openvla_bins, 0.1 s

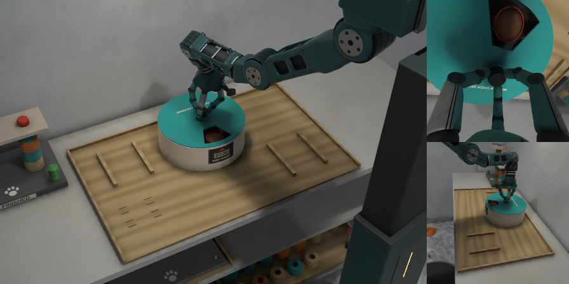R -36 -103 1890, -20 77 60, -93 3 -36, 30, tips 0 -24 152, 19 11 152, -21 12 152. Base. Camera 1333, 0 -74 -67

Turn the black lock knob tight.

128 128 128 128 162 158 27 128 128 128 128 128 128 128 128 128 128 128 128
